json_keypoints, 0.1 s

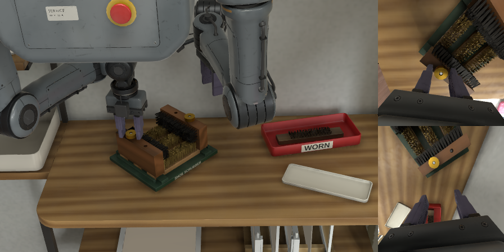R 425 -169 189, 0 0 -100, 90 43 0, 60. L 309 46 114, 1 0 -100, -17 -99 0, 38. Base. Camera -925 -237 985, 82 8 -57, 7 -100 -5
{"right": {"points": [424.8, -168.9, 309.4, 388.5, -186.3, 189.5, 460.7, -151.7, 189.3]}, "left": {"points": [308.0, 45.7, 233.6, 303.7, 16.9, 113.6, 313.7, 74.3, 113.6]}, "base": [0.0, 0.0, 0.000]}

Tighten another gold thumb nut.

{"right": {"points": [424.9, -168.9, 309.6, 388.6, -186.4, 189.7, 460.9, -151.8, 189.6]}, "left": {"points": [308.0, 45.4, 233.7, 301.4, 6.0, 113.7, 315.8, 84.7, 113.7]}}
